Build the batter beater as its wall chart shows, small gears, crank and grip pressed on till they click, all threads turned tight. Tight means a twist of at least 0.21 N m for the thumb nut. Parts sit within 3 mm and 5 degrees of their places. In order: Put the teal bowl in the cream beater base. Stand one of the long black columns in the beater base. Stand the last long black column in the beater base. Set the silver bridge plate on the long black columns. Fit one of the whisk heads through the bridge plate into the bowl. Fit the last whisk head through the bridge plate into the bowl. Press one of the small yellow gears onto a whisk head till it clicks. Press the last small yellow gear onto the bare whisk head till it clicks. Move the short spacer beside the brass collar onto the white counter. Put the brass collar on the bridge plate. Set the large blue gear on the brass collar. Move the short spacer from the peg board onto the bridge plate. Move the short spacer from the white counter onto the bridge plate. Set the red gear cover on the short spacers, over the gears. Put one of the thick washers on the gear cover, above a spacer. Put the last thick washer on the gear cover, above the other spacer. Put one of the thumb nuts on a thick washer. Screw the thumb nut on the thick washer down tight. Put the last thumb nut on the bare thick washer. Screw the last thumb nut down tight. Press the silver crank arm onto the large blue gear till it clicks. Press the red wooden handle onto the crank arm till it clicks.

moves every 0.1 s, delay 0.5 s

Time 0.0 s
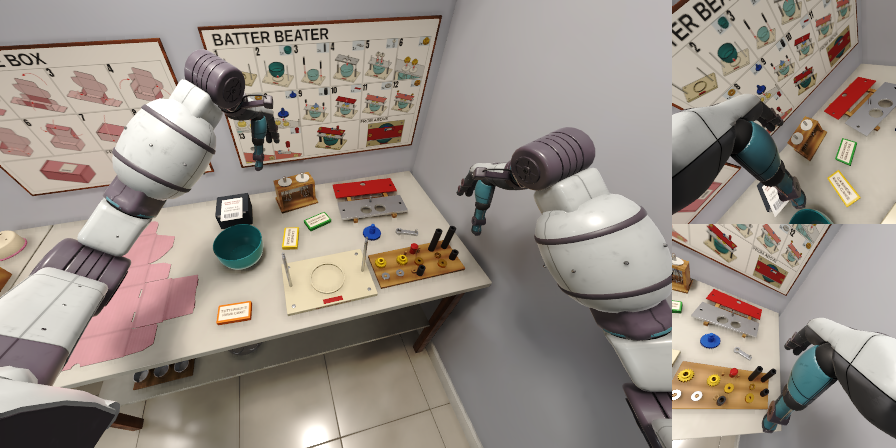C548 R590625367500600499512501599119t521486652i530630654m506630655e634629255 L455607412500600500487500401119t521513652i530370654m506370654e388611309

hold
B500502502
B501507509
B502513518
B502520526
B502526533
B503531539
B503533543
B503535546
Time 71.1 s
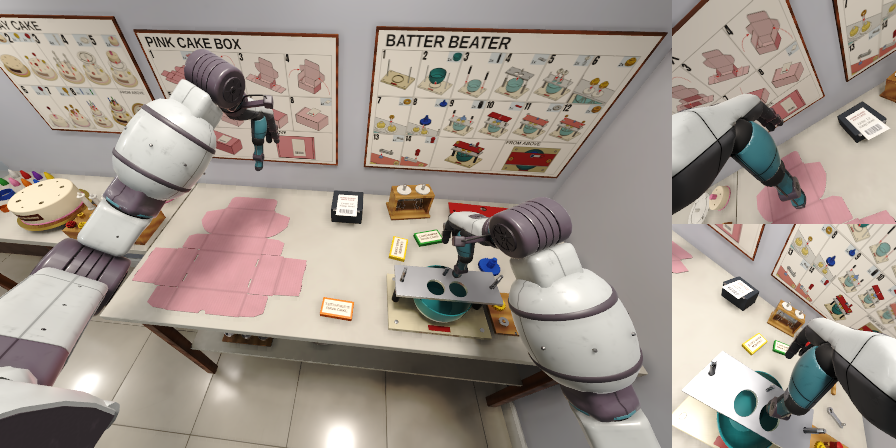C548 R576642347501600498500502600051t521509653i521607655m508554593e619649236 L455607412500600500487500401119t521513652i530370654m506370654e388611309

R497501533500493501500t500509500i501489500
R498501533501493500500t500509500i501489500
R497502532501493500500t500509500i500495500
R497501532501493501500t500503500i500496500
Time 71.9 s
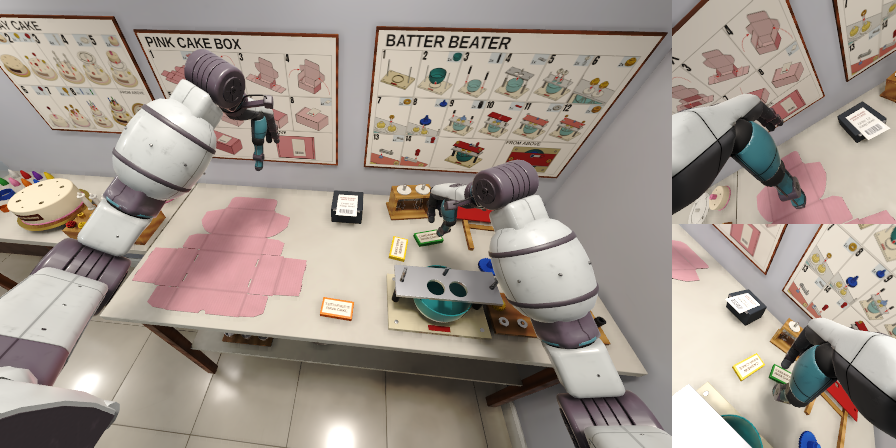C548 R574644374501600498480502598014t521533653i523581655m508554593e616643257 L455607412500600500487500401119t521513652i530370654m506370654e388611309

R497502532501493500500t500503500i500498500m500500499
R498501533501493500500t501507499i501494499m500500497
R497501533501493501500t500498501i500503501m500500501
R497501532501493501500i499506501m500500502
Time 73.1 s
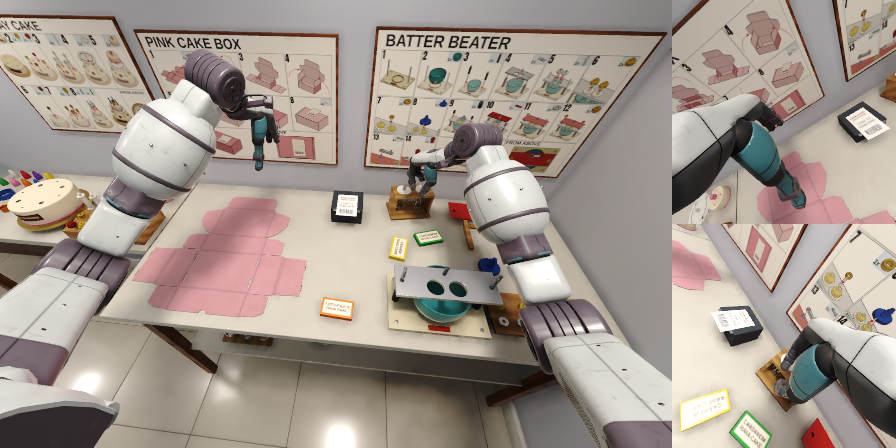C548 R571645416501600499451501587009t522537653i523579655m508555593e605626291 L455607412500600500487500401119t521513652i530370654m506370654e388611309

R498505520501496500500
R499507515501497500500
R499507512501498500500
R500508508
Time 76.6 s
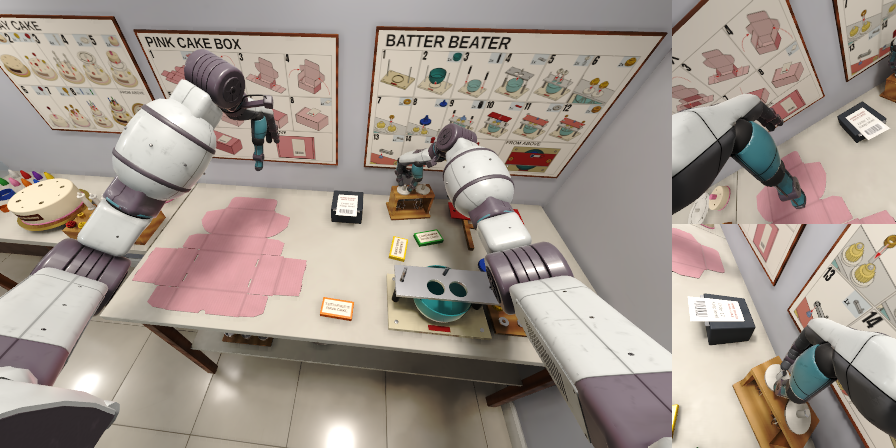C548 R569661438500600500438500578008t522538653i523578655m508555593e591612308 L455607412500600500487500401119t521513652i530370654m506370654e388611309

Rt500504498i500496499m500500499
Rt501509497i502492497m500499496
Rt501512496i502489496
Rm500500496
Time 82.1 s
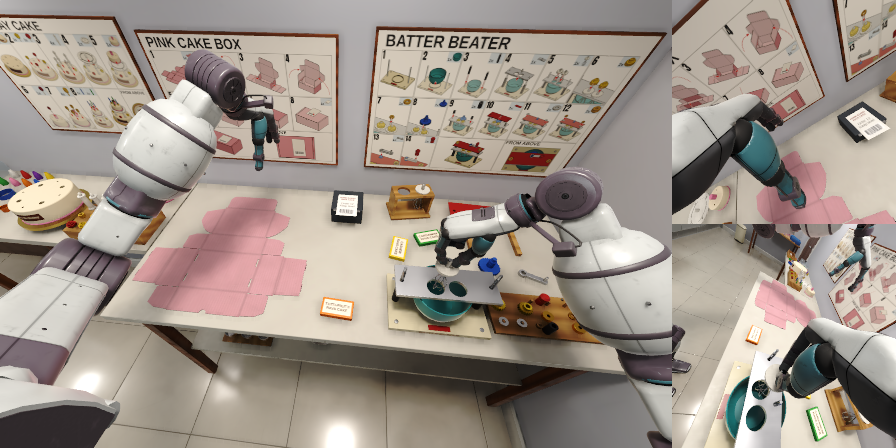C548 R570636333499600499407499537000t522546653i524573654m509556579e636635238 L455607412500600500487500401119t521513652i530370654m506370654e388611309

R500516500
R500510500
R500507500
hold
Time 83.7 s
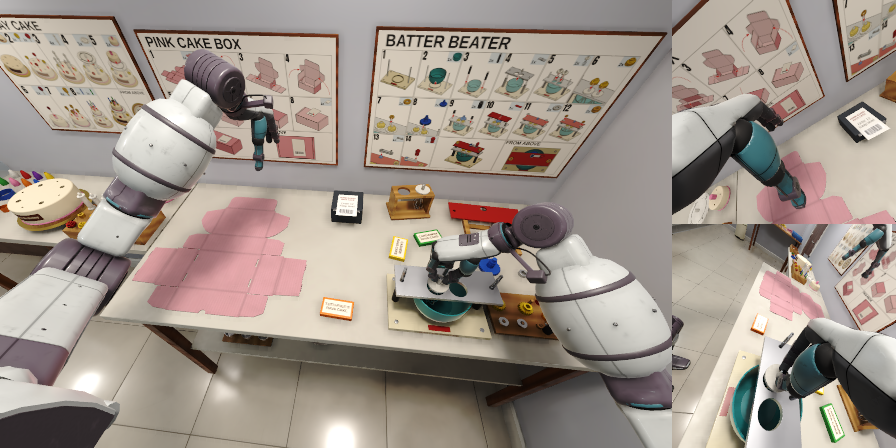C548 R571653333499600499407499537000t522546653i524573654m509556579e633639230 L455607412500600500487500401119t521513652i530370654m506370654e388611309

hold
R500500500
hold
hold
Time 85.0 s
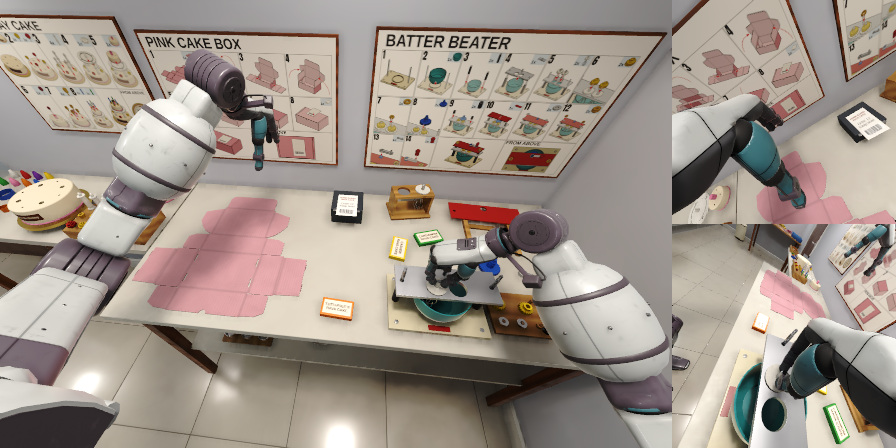C548 R570657333498600499407499537001t521544653i524574655m509556579e632640229 L455607412500600500487500401119t521513652i530370654m506370654e388611309

Rt500497500i500501500m500498510
Ri500498500
Rm500501504
Ri500499500m500500503
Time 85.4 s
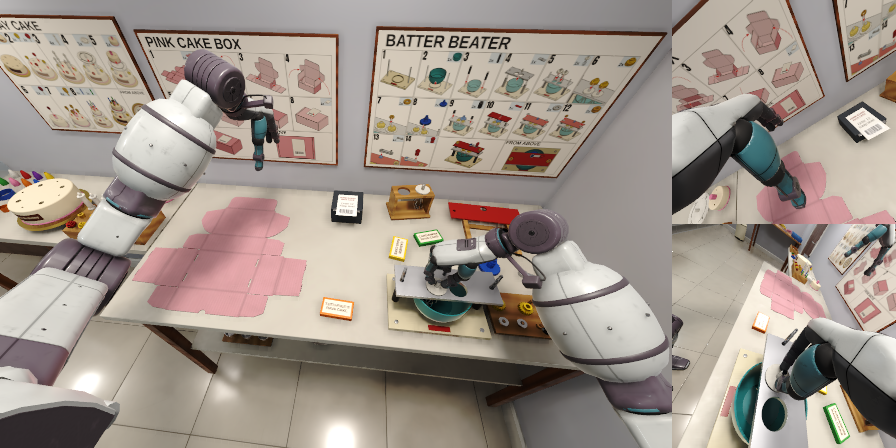C548 R570657333498600499407499537007t521540653i523579655m509556580e632640229 L455607412500600500487500401119t521513652i530370654m506370654e388611309

hold
Rm500500502
R500495500
R500486500
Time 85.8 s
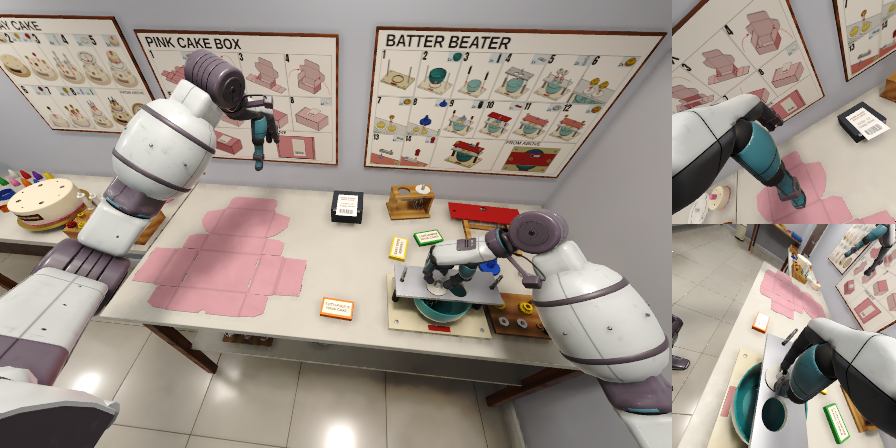C548 R570657333498600499407499537009t521537653i523579655m509555590e632640229 L455607412500600500487500401119t521513652i530370654m506370654e388611309

R500477501
R500471502
R501469508500501500500e501494518
R503471517500502500500e498495524
R505480530500504500500
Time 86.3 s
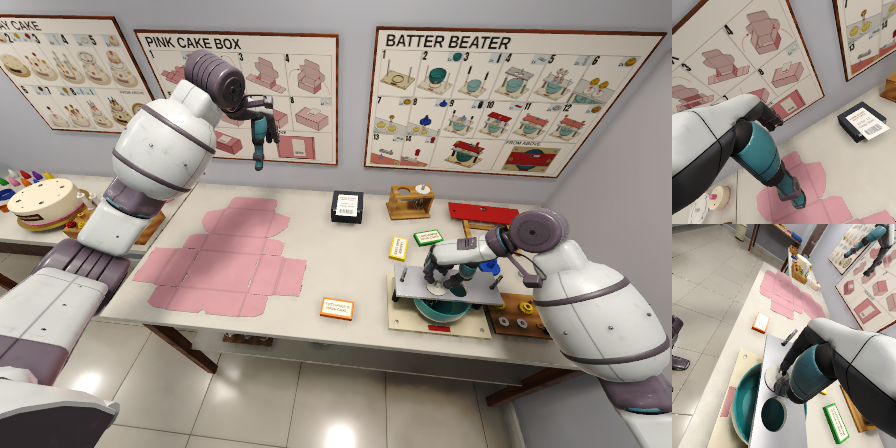C548 R570654333498600499407498537009t521537653i523579655m509555592e633639230 L455607412500600500487500401119t521513652i530370654m506370654e388611309

R506491543500506500500
R507498552500508500500
R509501555500508500500
R509504555501508500500e484496536
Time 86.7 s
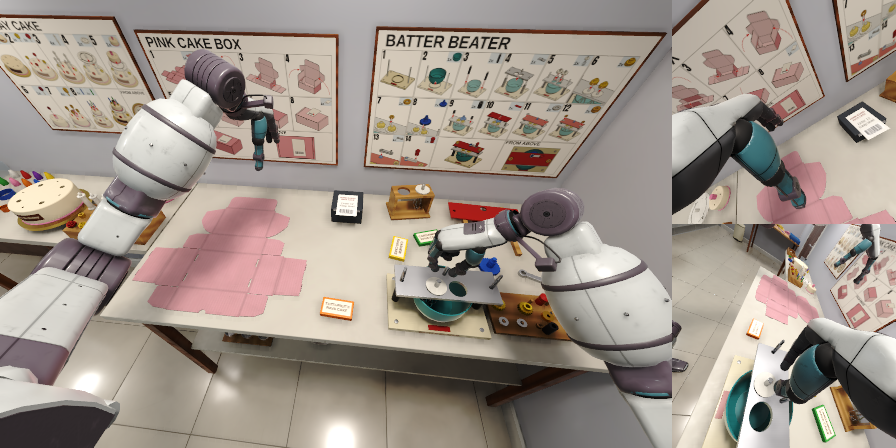C548 R571642337498600500408498538009t521537653i523579655m509555592e634637238 L455607412500600500487500401119t521513652i530370654m506370654e388611310

R509504555501508499500e483496536
R508504555501508499500
R508504555502508499500
R508504555502508499500
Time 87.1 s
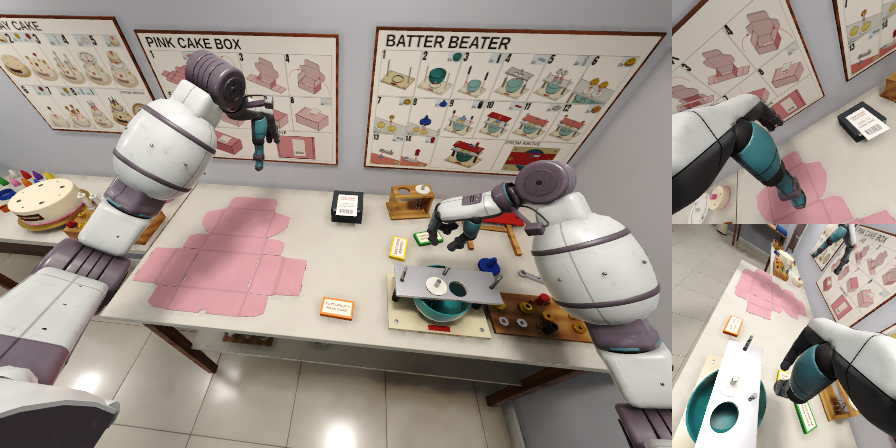C548 R574640356498600499412499547009t521537653i523579655m509555592e630634253 L455607412500600500487500401119t521513652i530370654m506370654e388611309

R508504555501508499500
R509504556501508499500
R509505556502508499500
R508505555502509499500
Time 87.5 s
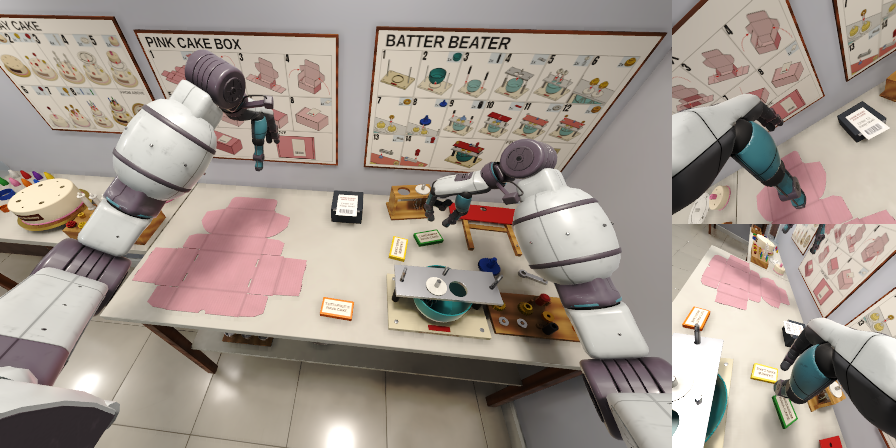C548 R578642379498600499418499557009t521537653i523579655m509555592e623631268 L455607412500600500488500401119t521513652i530370654m506370654e388611309

R508505555502509499500
R509504555502508499500
R508504555502508498500
R507506549501507498500
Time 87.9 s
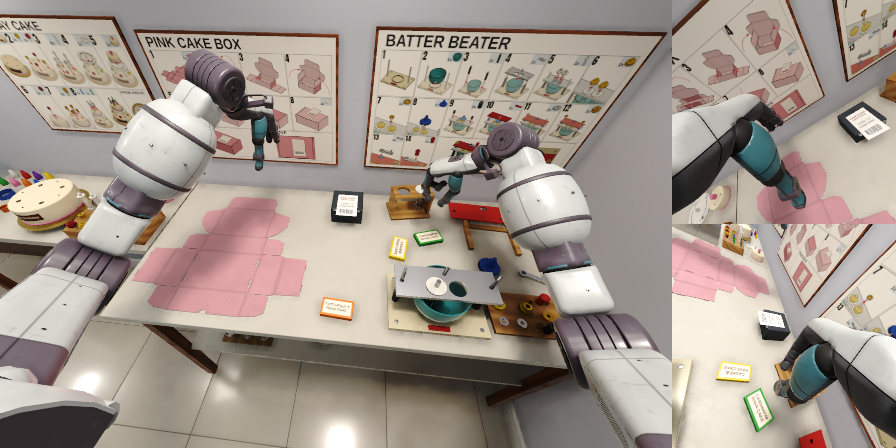C548 R582643403499600499424500566009t521537653i523579655m509555592e616624285 L455607412500600500488500401119t521513652i530370654m506370654e388611309

R506509540501506499500
R504513526502504499500
R503516513
R502515505502501499500
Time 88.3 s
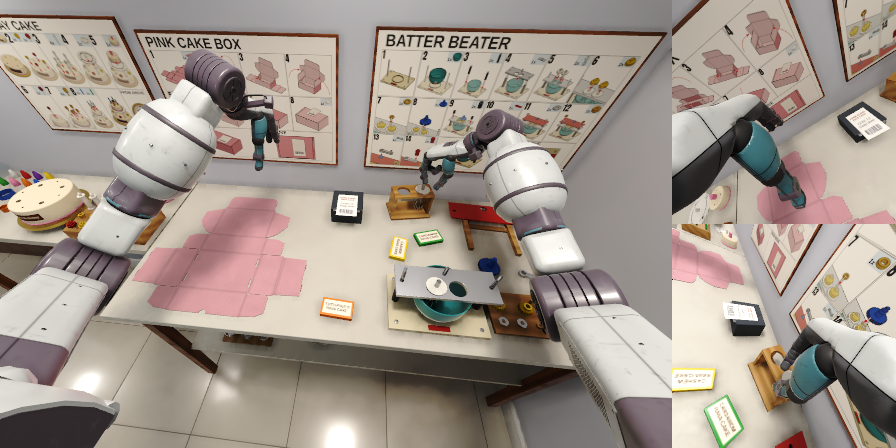C548 R585645426499600499433500574009t521537653i523579655m509555592e606613301 L455607412500600500488500401119t521513652i530370654m506370654e388611309

R501511501
R500507500
hold
hold
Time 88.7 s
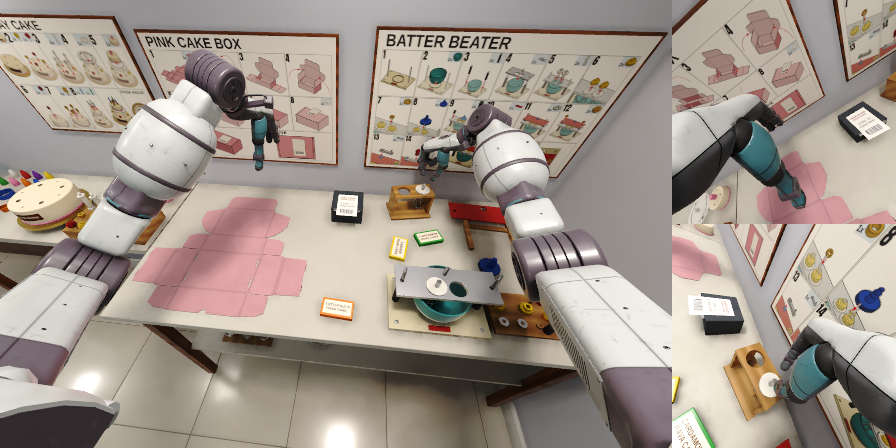C548 R587650438500600499437501578009t521537653i523579655m509555592e599604310 L455607412500600500487500401119t521513652i530370654m506370654e388611309

hold
hold
hold
hold
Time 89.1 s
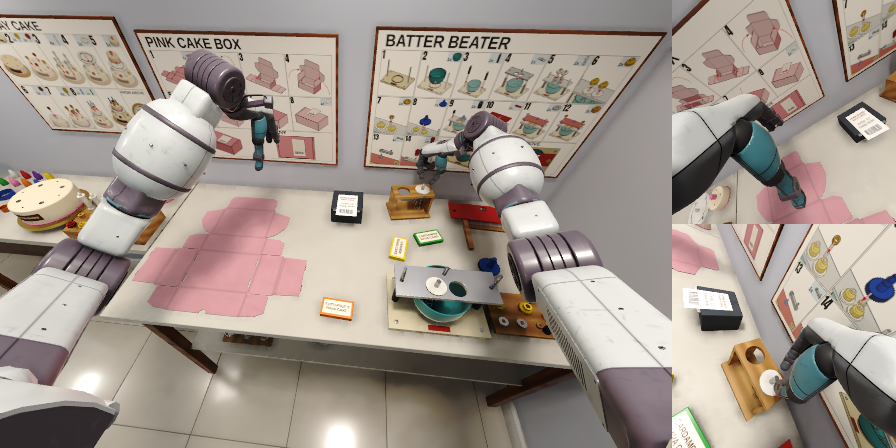C548 R587653439500600500438500578009t521537653i523579655m509555592e599605309 L455607412500600500487500401119t521513652i530370654m506370654e388611309

hold
R500507500
R500514500
R500517500
R500515501
R500511501
R500508500
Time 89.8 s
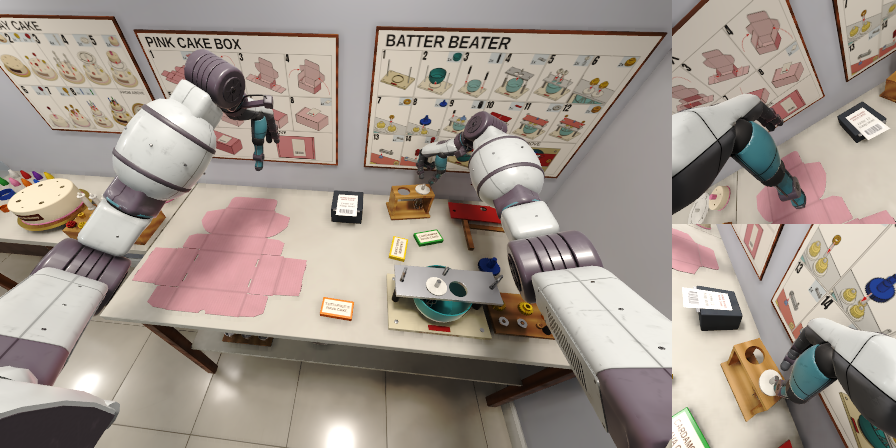C548 R587654439500600500438500578009t521537653i523579655m509555592e599605309 L455607412500600500487500401119t521513652i530370654m506370654e388611309

hold
R499501499
hold
R500501500
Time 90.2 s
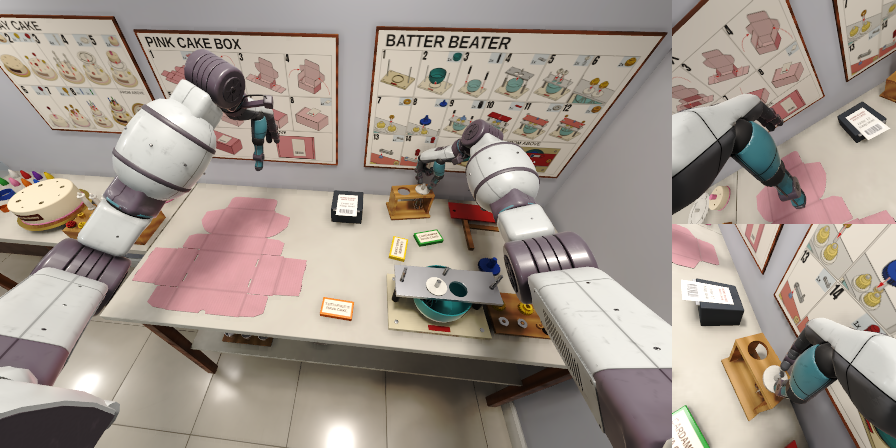C548 R587660439500600500438500578009t521537653i523579655m509555592e597606310 L455607412500600500487500401119t521513652i530370654m506370654e388611309

hold
hold
Rt500502500i500498500
Rt500505500i501495500
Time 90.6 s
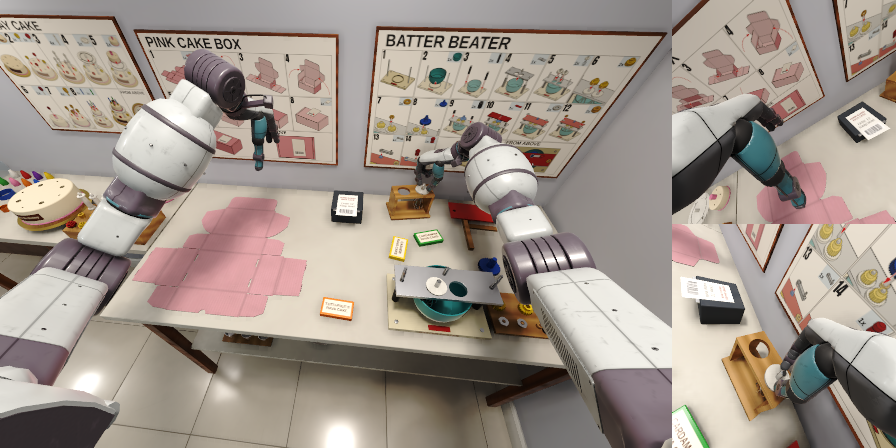C548 R587661439500600500438500578009t521537653i523579655m509555592e597607309 L455607412500600500487500401119t521513652i530370654m506370654e388611309

Rt500505500i501495500
Rt500505500i501495500
Rt500505500i500495500
Rt500504500i500499500
Rt500501500i500498500
Rt500504498i501494498m500500499
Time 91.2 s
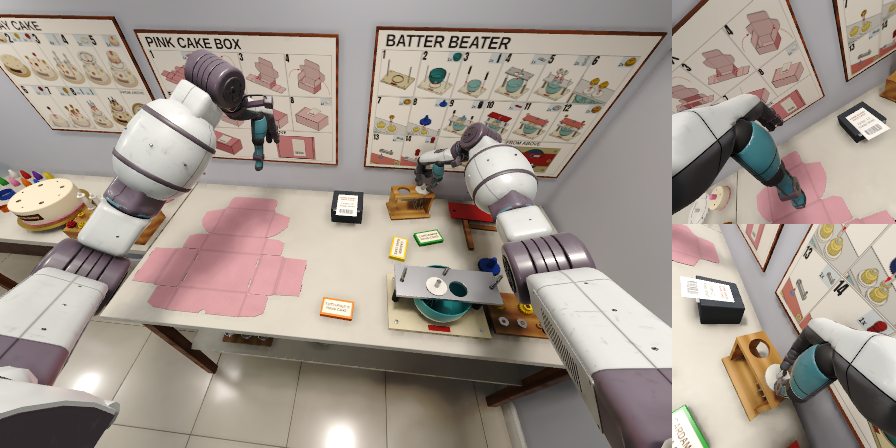C548 R587661439500600500438500578005t521540653i524576655m509555592e597607309 L455607412500600500487500401119t521513652i530370654m506370654e388611309

Rt501508497i502489496m500499496
Rt501511496i502487495
Ri502488496m500500496
Rm500500496
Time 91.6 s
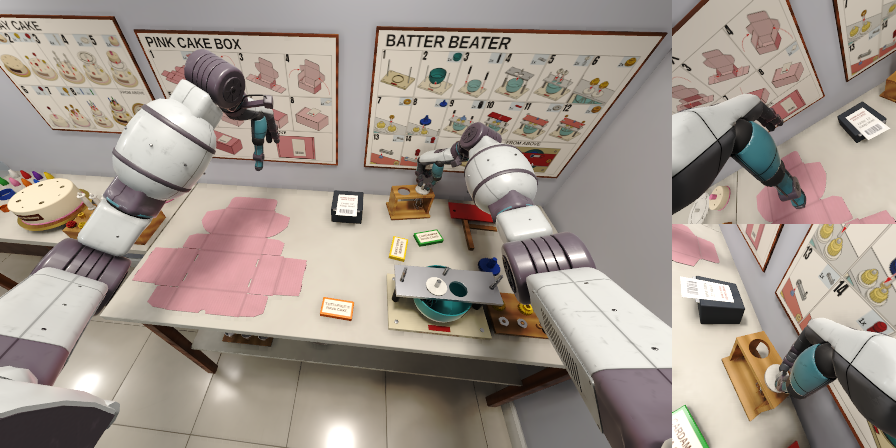C548 R587661439500600500438500578000t521544653i524573656m509555592e597607310 L455607412500600500487500401119t521513652i530370654m506370654e388611309

Rm500500496
Rm500500496
hold
R500498500m500500496
R500490500
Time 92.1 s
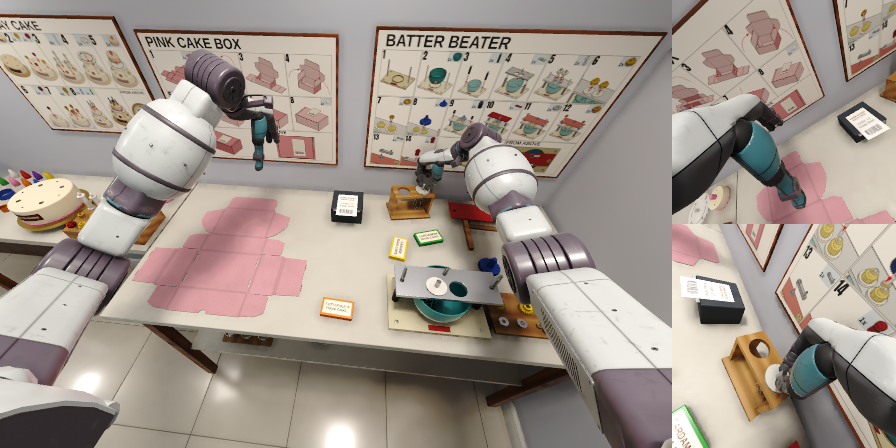C548 R587662439500600500438500578000t521545653i524572655m509554587e597607309 L455607412500600500487500401119t521513652i530370654m506370654e388611309

R500479500m500500497
R500464500m500501498
R500452499
R500444499
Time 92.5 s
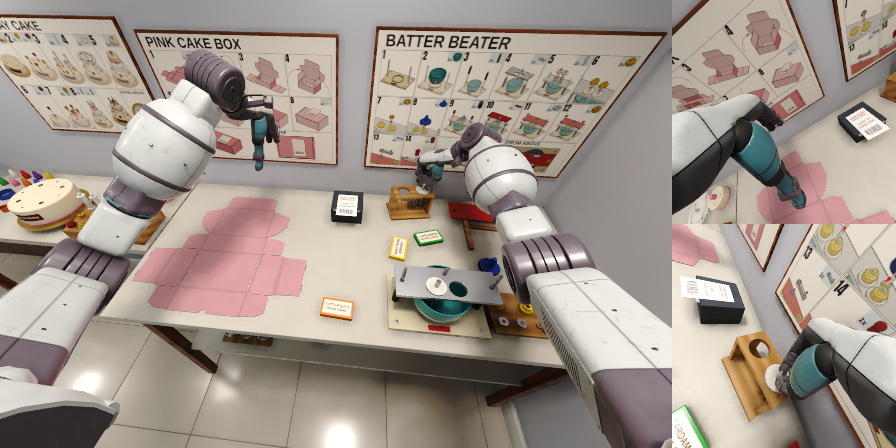C548 R587661439500600500438500578000t521545653i524572655m509554583e597607309 L455607412500600500487500401119t521513652i530370654m506370654e388611309

R500444497
R499450485499498500500
R500457472499496500500
R500472457499494500500
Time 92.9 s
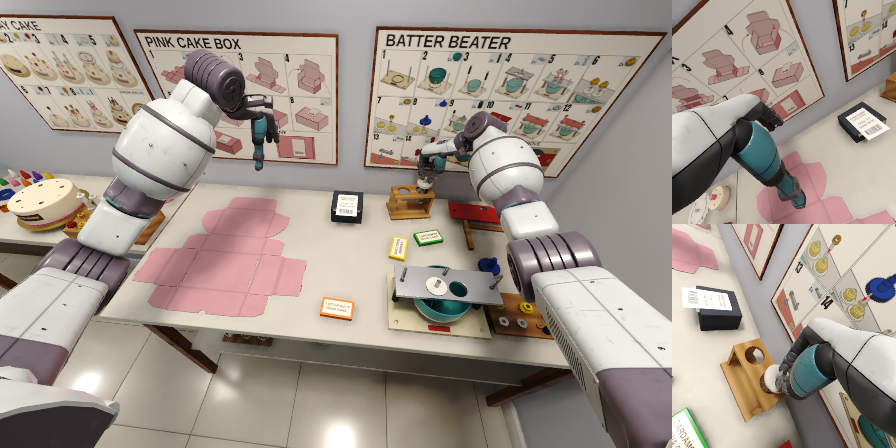C548 R587648439500600500438500578000t521545653i524571655m509555579e600604309 L455607412500600500487500401119t521513652i530370654m506370654e388611309

R500485447499493501500
R500495442499492501500
R500496442499492501500
R498496443499491501500
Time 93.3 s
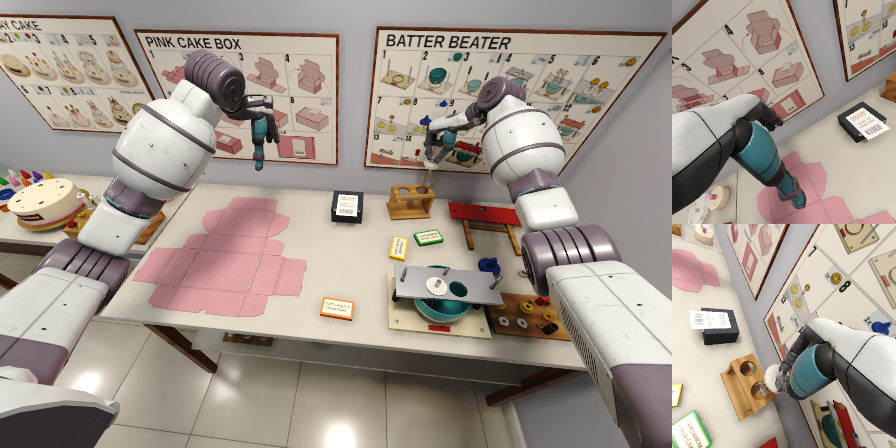C548 R587626433501600500436500577000t521545653i524571655m509555579e606602308 L455607412500600500487500401119t521513652i530370654m506370654e388611309

R498496443498491501500
R499497442498491500500
R499497442498492500500
R499497442498492501500
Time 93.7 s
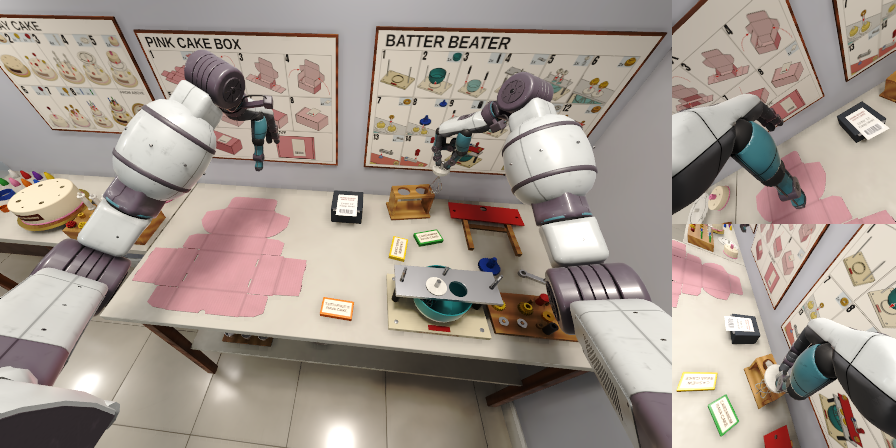C548 R586621410501600502428500569000t521545653i524571655m509555579e616614293 L455607412500600500487500401119t521513652i530370654m506370654e388611309

R499496442498492501500
R499497442498491501500
R499497442498491501500
R499497442498492500500e525499461
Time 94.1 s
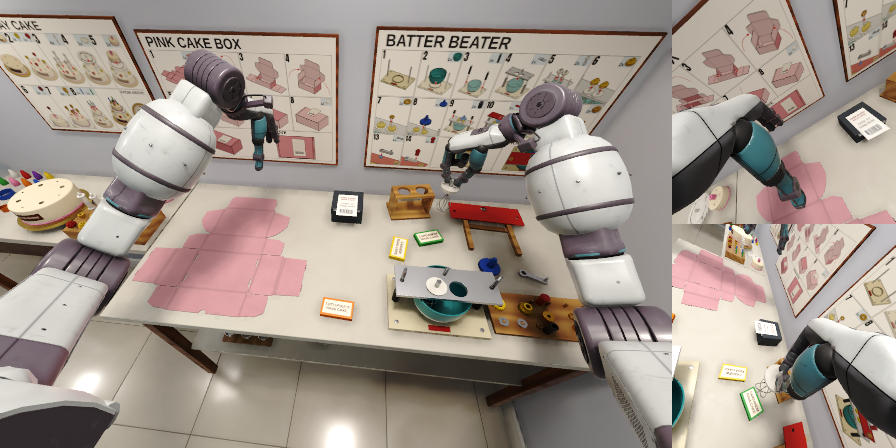C548 R586619385501600502420500560000t521545653i524571655m509555579e625622278 L455607412500600500487500401119t521513652i530370654m506370654e388611309

R499497443498492500500e531491458
R499500444498492501500e527493457
R499507447498492501500e518500458
R499518461498494501500
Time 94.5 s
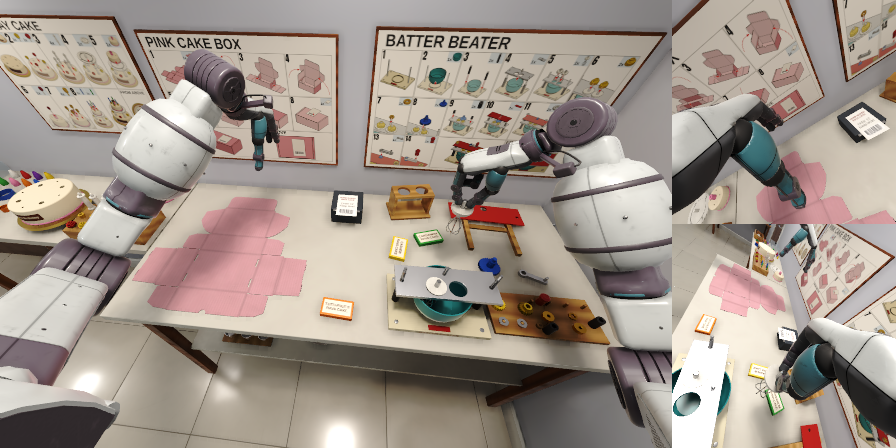C548 R585618361501600502413500550000t521545653i524571655m509555579e633626262 L455607412500600500487500401119t521513652i530370654m506370654e388611309

R499525477498496501500
R499526489
R500521496
R500514499
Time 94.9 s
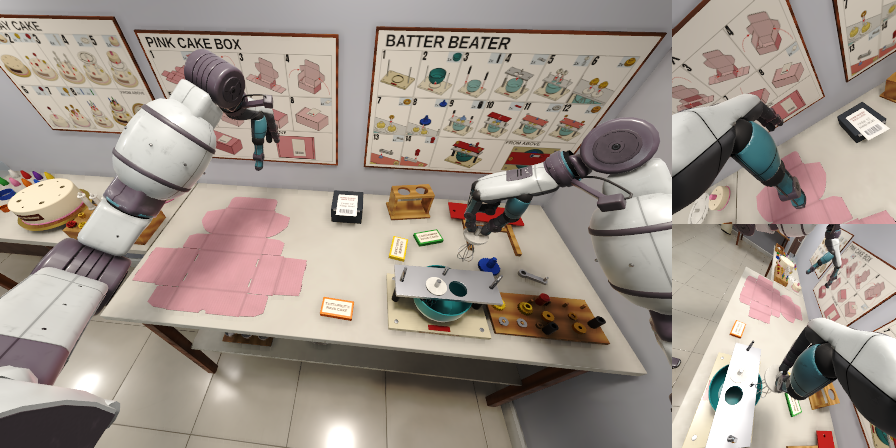C548 R584618338501600501408501540000t521545653i524571655m509555579e644624244 L455607412500600500487500401119t521513652i530370654m506370654e388611309

R500509500
R500505500
hold
hold
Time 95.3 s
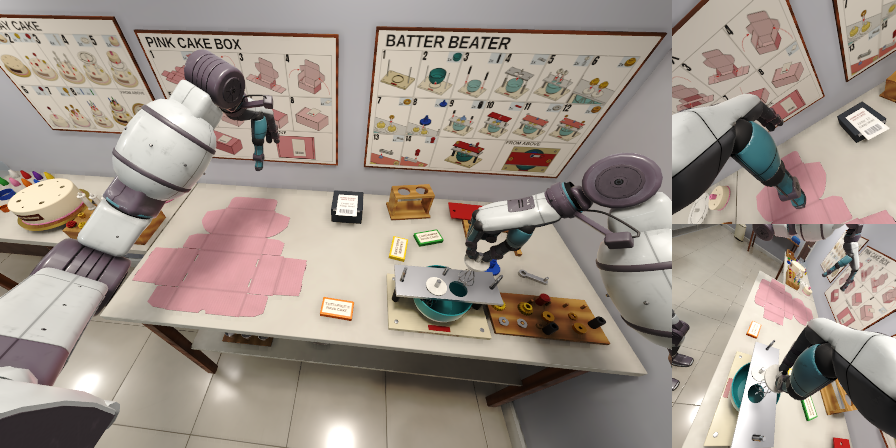C548 R584627331500600500407500537000t521545653i524571655m509555579e644627234 L455607412500600500487500401119t521513652i530370654m506370654e388611309

hold
hold
hold
hold
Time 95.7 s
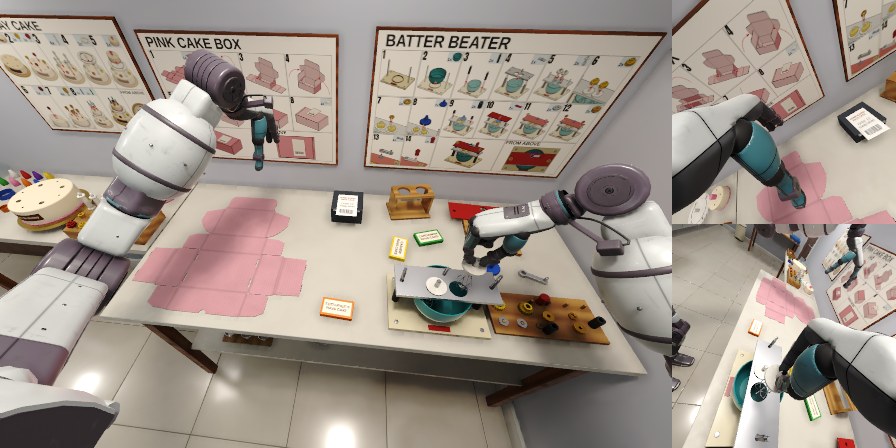C548 R584630331500600500407500537000t521545653i524571655m509555579e644628233 L455607412500600500487500401119t521513652i530370654m506370654e388611309

R501504501501500501500
R502509501501500502500
R502515501501500502500
R502519501
R501524500e493510490
R500527500500500500500
R499528500
R500526500
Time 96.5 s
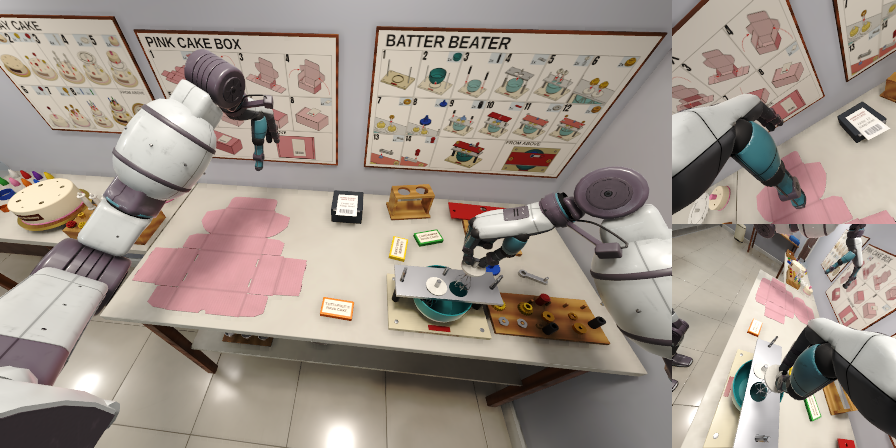C548 R584633331498600500407498537000t521545653i524571655m509555579e643629231 L455607412500600500487500401119t521513652i530370654m506370654e388611309

R501522500
R500516500
R500511500t502510497m500501499
R500508500
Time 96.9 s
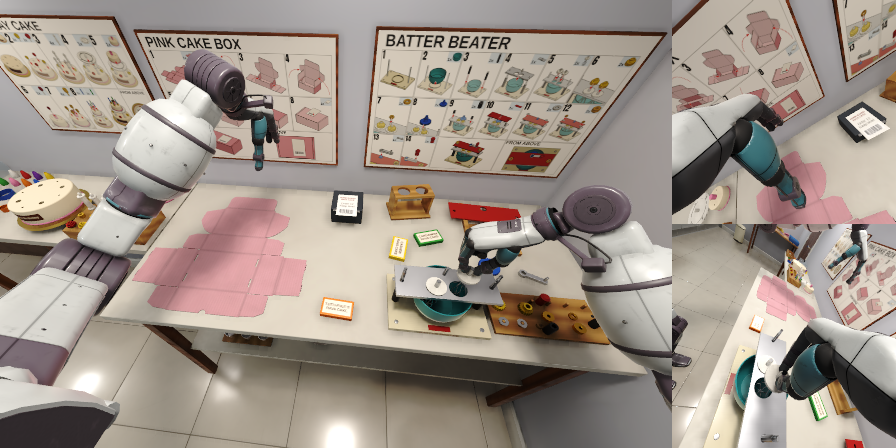C548 R584643331497600501407497537000t521545653i524571655m509555579e640633227 L455607412500600500487500401119t521513652i530370654m506370654e388611309

hold
hold
hold
R500500500
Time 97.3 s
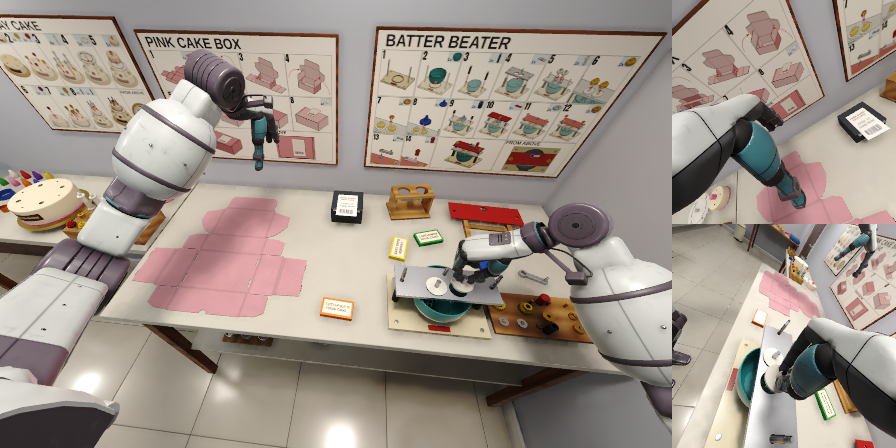C548 R585651331498600501407497537000t521545653i524571655m509555579e639635224 L455607412500600500487500401119t521513652i530370654m506370654e388611309

hold
hold
hold
R500503500
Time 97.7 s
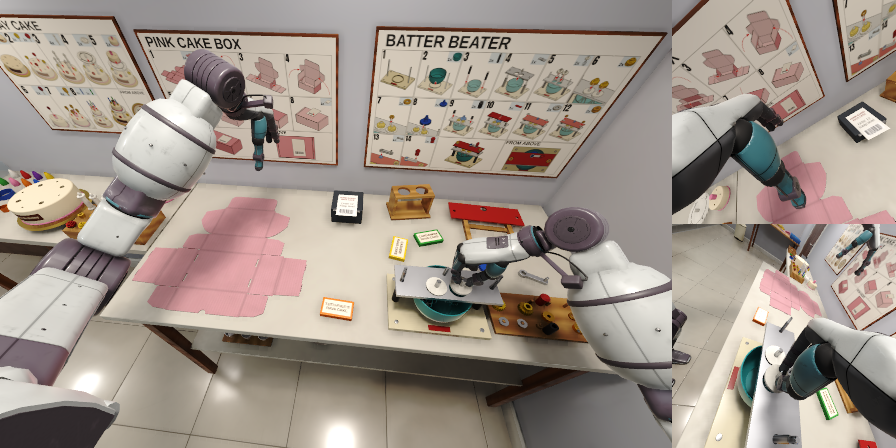C548 R585653331498600501407498537000t522545653i524571655m509556578e639635224 L455607412500600500487500401119t521513652i530370654m506370654e388611309

R499506500
R499507499
R500506499
R500505500
R500504500
R500503500
R500501500
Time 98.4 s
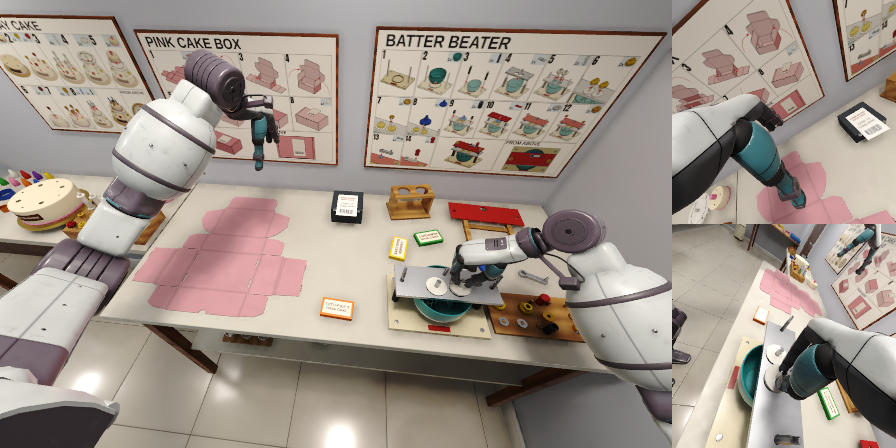C548 R584655331498600501407498537000t522545653i524571655m509556578e638635223 L455607412500600500487500401119t521513652i530370654m506370654e388611309

hold
hold
Rt501508498i501492498
Rt500503499i500497499
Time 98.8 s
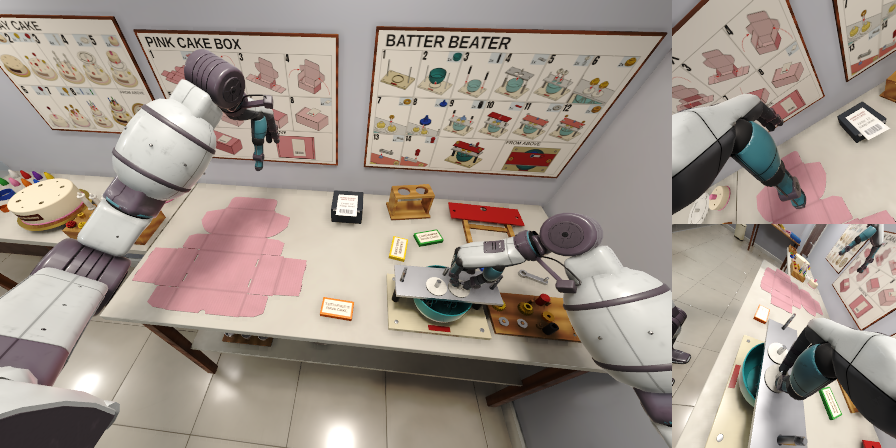C548 R584657331498600501407498537000t522545653i524571655m509556578e638636222 L455607412500600500487500401119t521513652i530370654m506370654e388611309

Rt500499500i500501500
hold
Rt500499500i500501500
hold
Rt501497500i500503500
Rt500494500i499505500m500498503
Rt500495500m500500505
Rm500499510
Rm500501506
Rm500501505
Rm500500503
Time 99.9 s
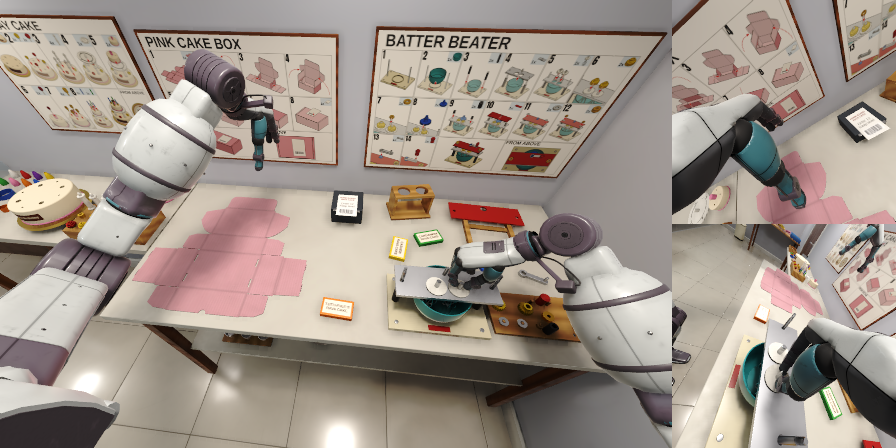C548 R584657331498600501407498537004t522541653i524575655m509556579e638636222 L455607412500600500487500401119t521513652i530370654m506370654e388611309

Rm500500503
hold
R500499500m500500502
R500493500
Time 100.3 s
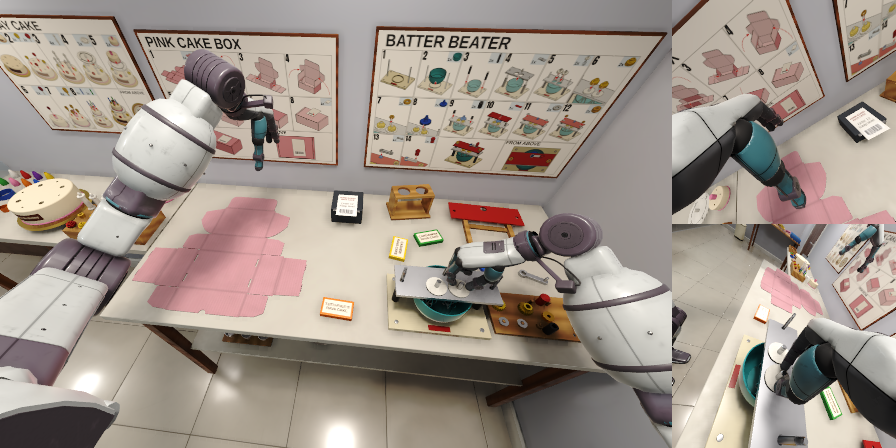C548 R584657331498600501407498537009t521537653i523578655m509555587e638636222 L455607412500600500487500401119t521513652i530370654m506370654e388611309

R500486500
R500482500m500499501e501498506
R500484500
R500488500
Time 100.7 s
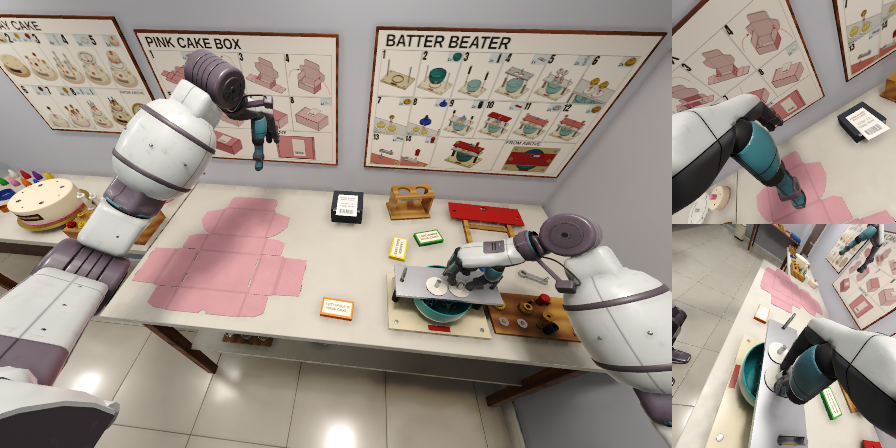C548 R584657331498600501407498537009t521537653i523578655m509555591e638636222 L455607412500600500487500401119t521513652i530370654m506370654e388611309

R500492500
R500496500
hold
hold
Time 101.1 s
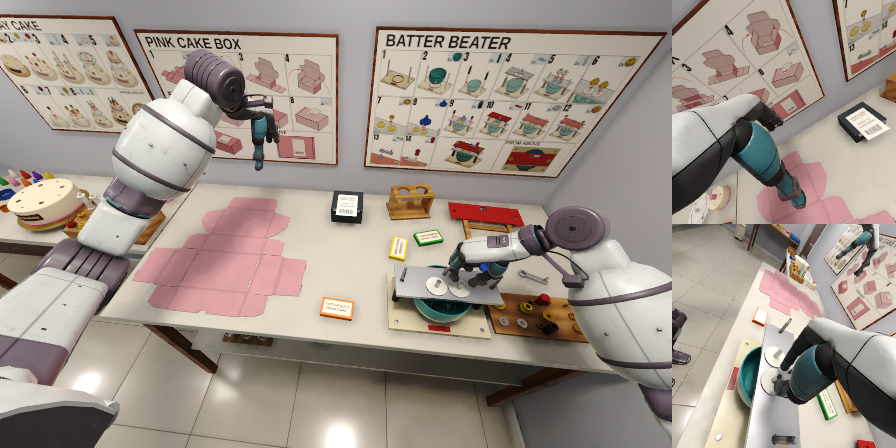C548 R584650331498600501407497537009t521537653i523578655m509555592e639635224 L455607412500600500487500401119t521513652i530370654m506370654e388611309

Ri500501500
Rt500495501i500508501m499500505
Rt499480503i499524502m498505525
Rt500464502i506537501m497531551
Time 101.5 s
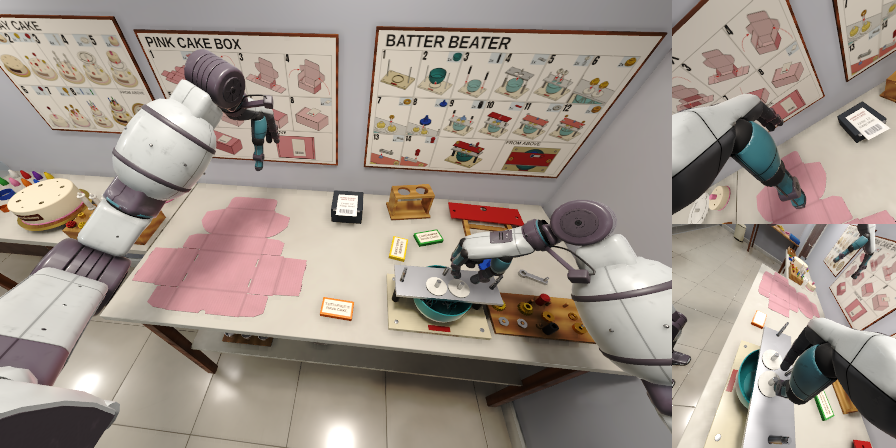C548 R584648331498600501407498537009t521537653i523578655m509554593e639634225 L455607412500600500487500401119t521513652i530370654m506370654e388611309

Rt500459499i506535499m499559554
Rt501468496i509527497m501568533
Ri506514497m503541509
Rm502521499
Rm501508499
R500499500t500501500i501498500m500498500
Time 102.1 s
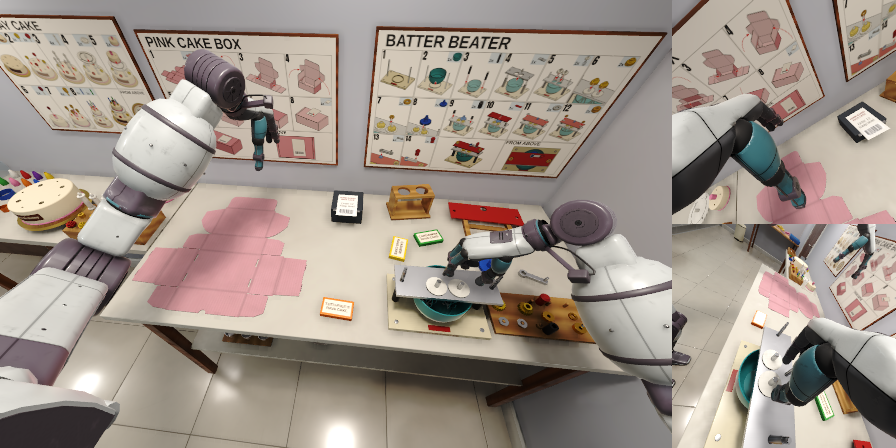C548 R584648331498600501407498537059t521510656i526610657m507570635e639634225 L455607412500600500487500401119t521513652i530370654m506370654e388611309

R501493500t500505501i500494501m500491500
R502486500500501501500t500508501i500491500m500488500
R505481500500503500500t500509501i500493499m500489500
R509481500500506500500t500510500m500489500
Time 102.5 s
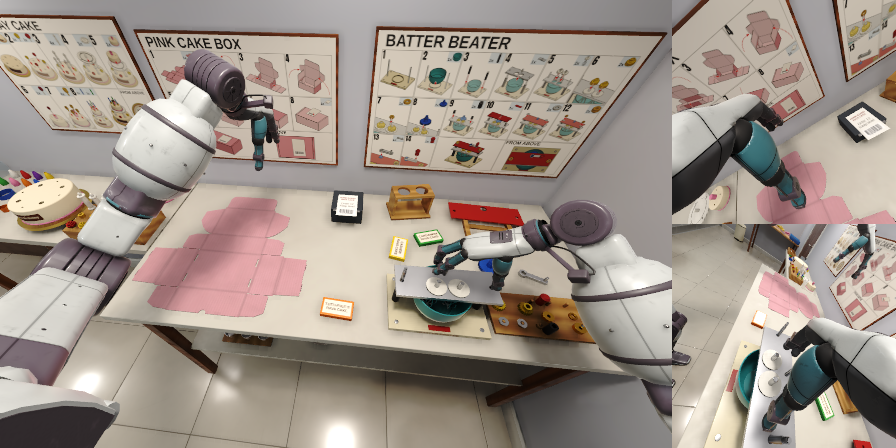C548 R584648331498600501407498537119t522487652i533629654m509627654e639634225 L455607412500600500487500401119t521513652i530370654m506370654e388611309

R515482501500508500500t500510500i500495499m500489500
R519485500500510500500t500511500i500493500m500489500
R522489500500512500500t500511500i500490500m500489500
R524494500500514500500t500511500i500490500m500489500
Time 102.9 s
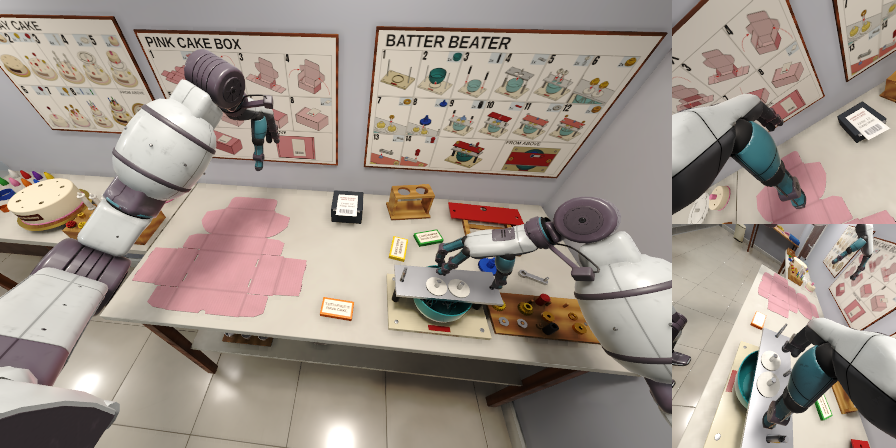C548 R585644331497600501408497538105t522493653i533619656m509618654e641632226 L455607412500600500487500401119t521513652i530370654m506370654e388611309

R525498500499515499500t500511500i500489500m500489500e502499485
R526500501499515499500t500511500i500489500m500490500
R526501501500514499500t500510500i500489500m500495500
R526502501500514499500t500509500i500494500m500497500
